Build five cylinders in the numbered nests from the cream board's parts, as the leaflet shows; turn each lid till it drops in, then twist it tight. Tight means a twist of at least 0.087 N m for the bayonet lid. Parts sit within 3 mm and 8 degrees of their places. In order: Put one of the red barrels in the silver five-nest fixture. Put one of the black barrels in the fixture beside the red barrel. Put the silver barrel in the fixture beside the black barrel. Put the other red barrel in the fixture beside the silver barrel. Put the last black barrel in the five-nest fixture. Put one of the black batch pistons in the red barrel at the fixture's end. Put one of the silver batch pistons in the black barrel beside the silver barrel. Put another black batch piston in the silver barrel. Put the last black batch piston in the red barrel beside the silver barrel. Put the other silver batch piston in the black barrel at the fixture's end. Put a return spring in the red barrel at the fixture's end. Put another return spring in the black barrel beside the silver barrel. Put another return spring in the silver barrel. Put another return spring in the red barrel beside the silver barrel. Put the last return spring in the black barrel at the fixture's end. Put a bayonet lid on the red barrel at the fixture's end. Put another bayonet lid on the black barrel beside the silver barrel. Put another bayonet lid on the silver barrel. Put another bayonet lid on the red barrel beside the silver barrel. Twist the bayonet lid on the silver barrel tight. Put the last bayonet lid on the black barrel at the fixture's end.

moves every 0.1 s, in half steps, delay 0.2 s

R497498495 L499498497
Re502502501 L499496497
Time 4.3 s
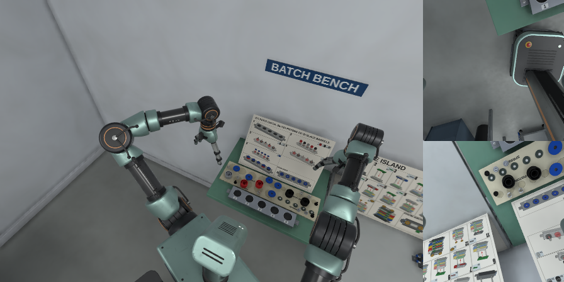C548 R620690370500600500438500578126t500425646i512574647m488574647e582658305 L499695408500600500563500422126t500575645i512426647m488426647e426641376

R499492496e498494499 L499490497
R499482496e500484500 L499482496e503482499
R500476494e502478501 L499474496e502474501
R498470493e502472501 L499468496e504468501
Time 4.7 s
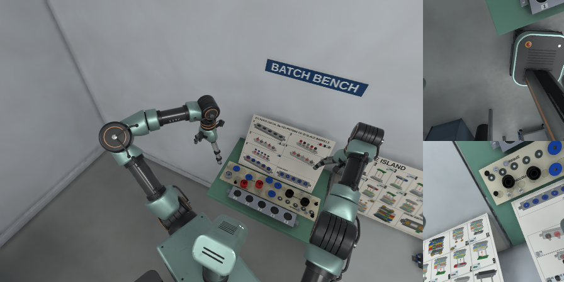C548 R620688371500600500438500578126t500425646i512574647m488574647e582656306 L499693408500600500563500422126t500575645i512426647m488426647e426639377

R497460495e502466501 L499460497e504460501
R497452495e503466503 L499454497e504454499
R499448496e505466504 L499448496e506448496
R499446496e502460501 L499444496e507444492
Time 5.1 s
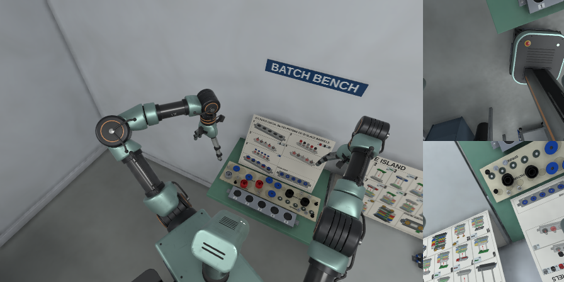C548 R620680370500600500438500578126t500425646i512574647m488574647e582649306 L499685408500600500563500422126t500575645i512426647m488426647e426631376

R500450494e502456501 L501448496e505450497
R500450494e500456500 L499450497e504452499
R499452496e500456500 L499450497e503452499
R497454497e500458500 L499452497e503454499
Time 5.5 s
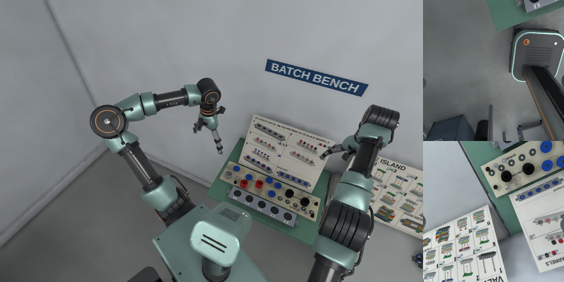C548 R620669370500600500438500578126t500425646i512574647m488574647e582639306 L499674408500600500563500422126t500575645i512426647m488426647e426620375

R497454495e500458500 L499454496e502454501
R499452496e502458501 L499454496e502452501
R499454496e502460501 L499454496e504454501
R499454496e502458501 L499452497e504452499
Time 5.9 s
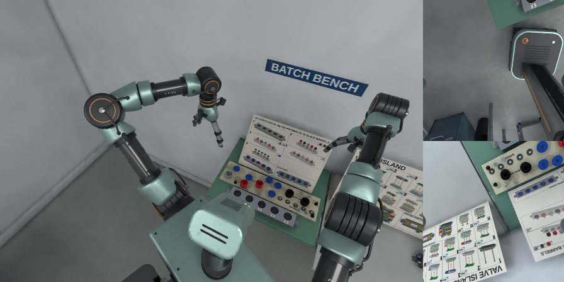C548 R620661370500600500438500578126t500425646i512574647m488574647e582631306 L499665408500600500563500422126t500575645i512426647m488426647e426613375

R499452496e500456500 L499450497e504452499
R499450496e500456500 L499450496e504450499
R497452495e500456500 L499452496e504452499
R497452495e500458500 L499452496e504452499
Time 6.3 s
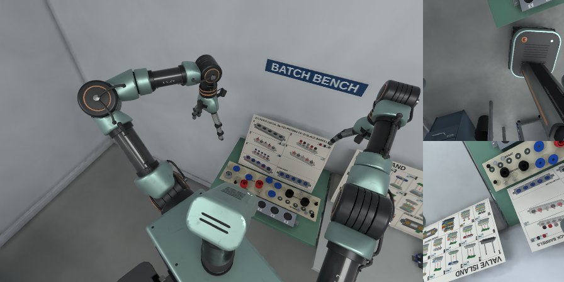C548 R620651370500600500438500578126t500425646i512574647m488574647e582622306 L499655408500600500563500422126t500575645i512426647m488426647e426603375

R499452496e500458500 L499452497e504452499
R499454496e502458501 L499452497e504454499
R500454494e502458501 L499452496e504454501
R500450494e500456500 L499450496e504452499
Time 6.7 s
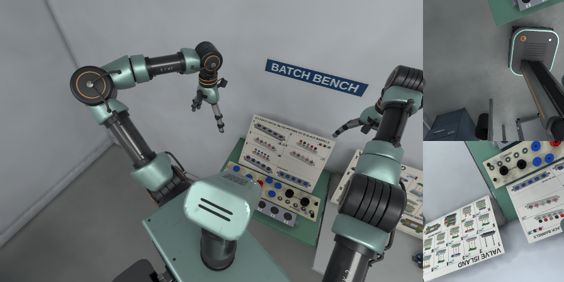C548 R620639370500600500438500578126t500425646i512574647m488574647e582609306 L499644408500600500563500422126t500575645i512426647m488426647e426590375

R497452495e500458500 L499452496e504452499
R497452495e500458500 L499452496e504452499
R497454495e502458501 L499454496e504454501
R500454494e502458501 L499454497e504454501
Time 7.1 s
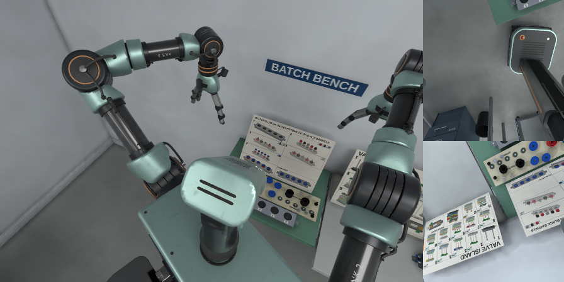C548 R620629370500600500438500578126t500425646i512574647m488574647e582599306 L499634408500600500563500422126t500575645i512426647m488426647e426580375

R500454494e502458501 L499452497e504454501
R499452496e502458501 L499450496e504452499
R497450495e500456500 L499450496e504450499
R498454493e502458501 L499454496e504454501
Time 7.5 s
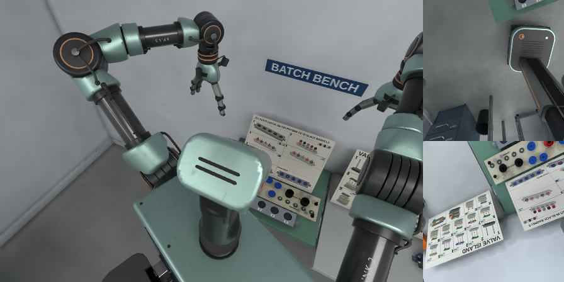C548 R620620370500600500438500578126t500425646i512574647m488574647e582589306 L499624408500600500563500422126t500575645i512426647m488426647e426570375

R498460493e501462503 L499460496e500458506
R497470495e498458499 L499468496e499466508
R497476495e498468499 L499474497e501474504
R497482495e500482500 L499482497e502482501
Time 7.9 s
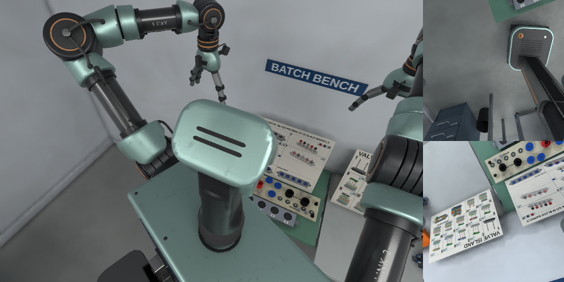C548 R620611370500600499438500578126t500425646i512574647m488574647e582579306 L499616408500600500563500422126t500575645i512426647m488426647e426562376

hold
hold
hold
hold
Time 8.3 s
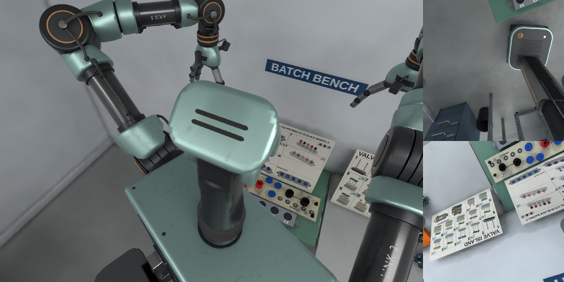C548 R620609371500600500438500578126t500425646i512574647m488574647e581577305 L499614408500600500563500422126t500575645i512426647m488426647e426560377

B500500502
B501502508
R498498493 B503505518
B506507528
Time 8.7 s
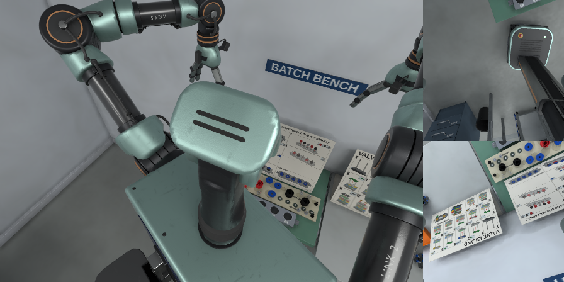C548 R619609372500600500437500578126t500425646i512574647m488574647e581577307 L498614408500600500563500423126t500575645i512426647m488426647e425560376

B508510539
B509512548
B510514557
B511516564
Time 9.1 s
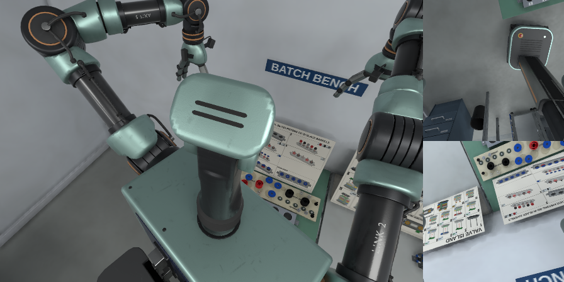C548 R611609386500600500430500572126t500425646i512574647m488574647e579577316 L487614411500600500570500429126t500575645i512426647m488426647e418560374

B512518570
B512520576
B513520579
B513520580
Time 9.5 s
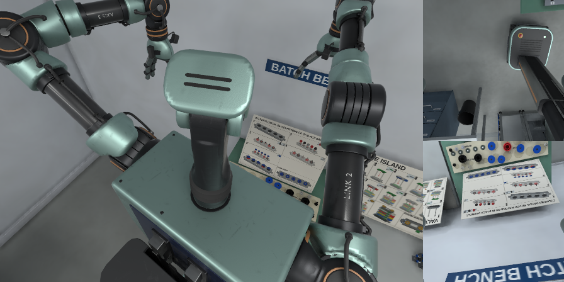C548 R582609420500600500416500554126t500425646i512574647m488574647e566577346 L455614416500600500584500446126t500575645i512426647m488426647e395560363

B514520581
L502496494 B513520579
B513520578
B512519572
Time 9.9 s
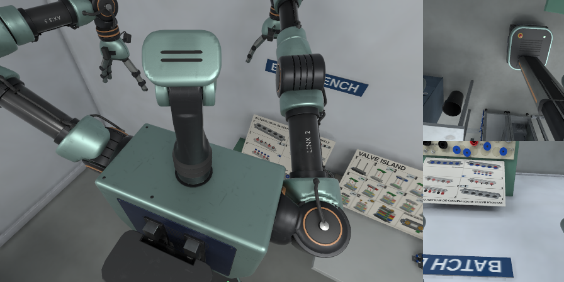C548 R544609447500600499405500532126t500425646i512574647m488574647e546577371 L422614413500600500595500468126t500575645i512426647m488426647e376560347

B512517568
B511515562
B509513554
B507511544
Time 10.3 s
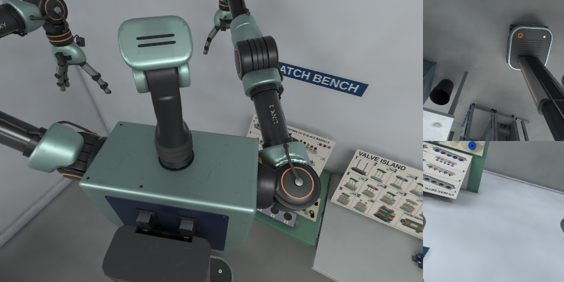C548 R507609462501600500401501513126t500425646i512574647m488574647e525577389 L394614404500600500599500488126t500575645i512426647m488426647e364560331

B506509536
B505506525
B503503513
hold
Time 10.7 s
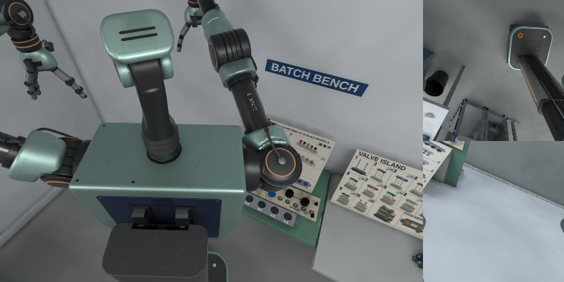C548 R486609467501600500400501502126t500425646i512574647m488574647e512577396 L381614397500600500600500499126t500575645i512426647m488426647e359560321

hold
hold
hold
hold
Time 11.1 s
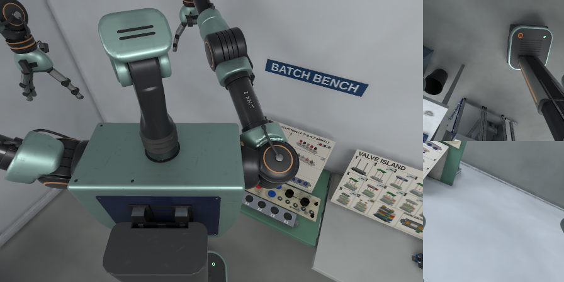C548 R486609468500600500400500501126t500425646i512574647m488574647e512577397 L381614397500600500600500500126t500575645i512426647m488426647e359560320

hold
hold
hold
hold
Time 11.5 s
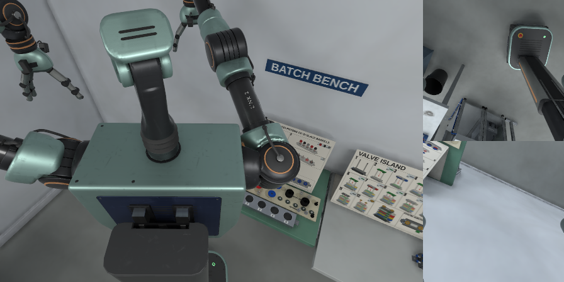C548 R485609467500600500400500501126t500425646i512574647m488574647e512577397 L380614397500600500600500499126t500575645i512426647m488426647e358560320

hold
hold
hold
hold
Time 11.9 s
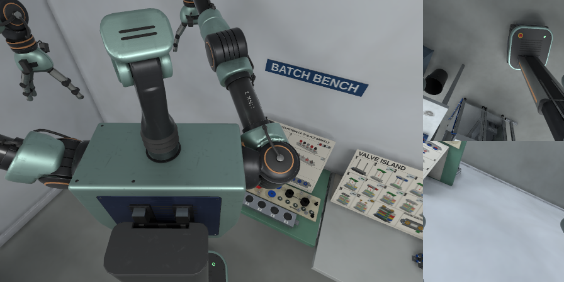C548 R486609467500600500400500501126t500425646i512574647m488574647e512577397 L381614397500600500600500499126t500575645i512426647m488426647e358560320

R502500494
hold
hold
hold
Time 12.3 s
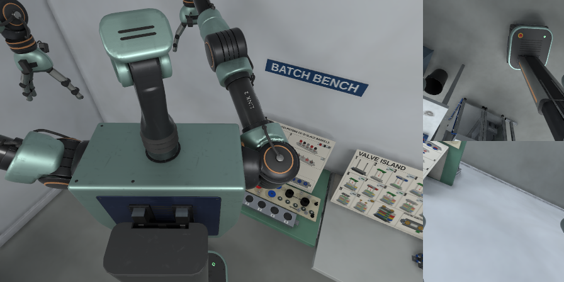C548 R485609467500600500400500501126t500425646i512574647m488574647e512577397 L380614397500600500600500499126t500575645i512426647m488426647e358560320

hold
hold
hold
R502498494
R503496497501496503500
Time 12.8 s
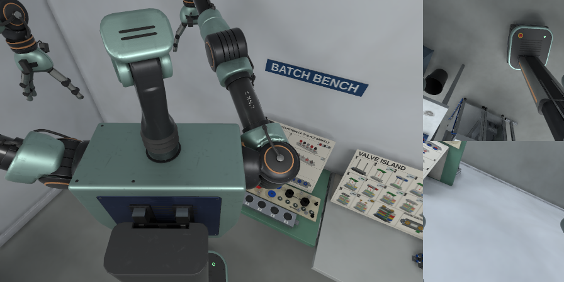C548 R485609467500600500400500501126t500425646i512574647m488574647e512577397 L380614397500600500600500499126t500575645i512426647m488426647e358560320

R503494499503494505500
R502490501504492508500
R501486503505490510500
R501482504506488513500
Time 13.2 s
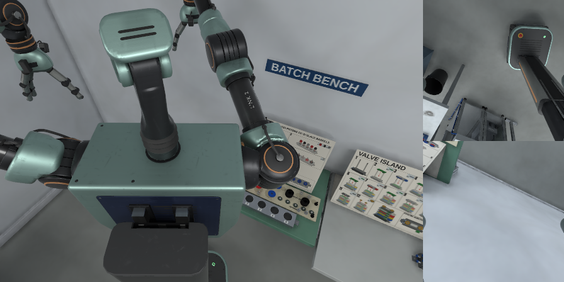C548 R485608468497600501400497497126t500425646i512574647m488574647e512578397 L380614397500600500600500499126t500575645i512426647m488426647e358560320

R500480506508486515500e511512510
R499478508509484516500e513516513
R501476509511480518500e515514513
R501470511513478519500e517512512
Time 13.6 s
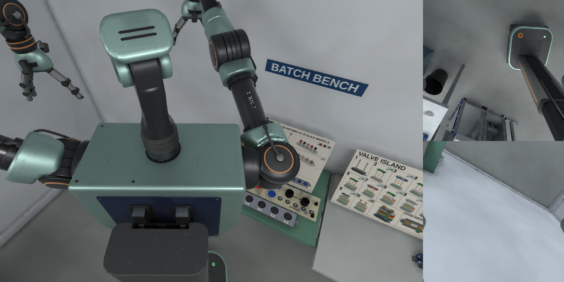C548 R484604471487599506402488486126t500425646i512574647m488574647e515579399 L380614397500600500600500499126t500575645i512426647m488426647e358560320

R501466511514478520500e517512512
R501464509516476520500e520512511
R503462509520476522500
R503458509522474522500
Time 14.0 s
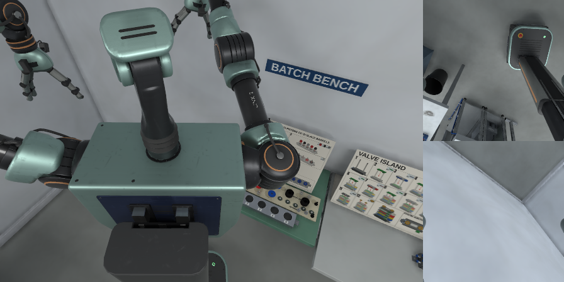C548 R483597474471595512408476468126t500425646i512574647m488574647e518582401 L380614397500600500600500500126t500575645i512426647m488426647e358560320

R505458510525474521500
R507456511526476522500
R508460509526478522500
R506458506529480520500
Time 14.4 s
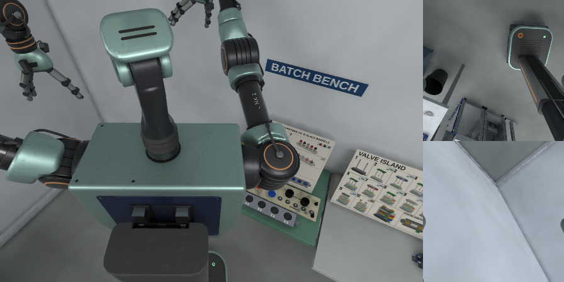C548 R482589477456588520419471450126t500425646i512574647m488574647e522585403 L380614397500600500600500499126t500575645i512426647m488426647e358560320

R507462504529482520500
R506464502529484520500
R506468500528486522500
R507474498526488522500
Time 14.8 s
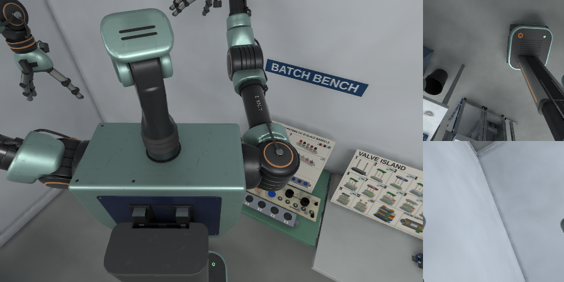C548 R483580480439573531433473431126t500425646i512574647m488574647e527594407 L380614397500600500600500499126t500575645i512426647m488426647e358560320

R508480496524492523500
R509490492521494524500
R512508489517494525500
R516530489508496526500
